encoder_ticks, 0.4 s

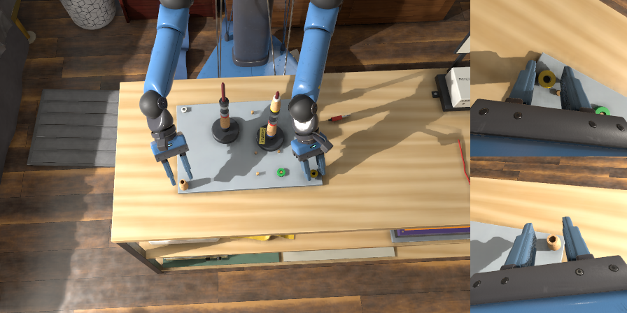R joints 14 22 62 36 -44 130, 707 -272 93, 73 25 -64, 33 -94 0, 40. L joints -16 29 44 -31 -45 -128, 694 123 33, 58 20 -79, 33 -94 0, 37. Torso joints 770. Base. Camera 1129 -135 1290, -37 2 -93, 5 100 0
2202,2293,2751,2462,1545,3524,40,1867,2381,2547,1701,1540,587,37,770,0,0,2048

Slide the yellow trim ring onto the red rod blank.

2202,2293,2751,2462,1545,3524,40,1867,2382,2544,1700,1541,588,0,770,0,0,2048
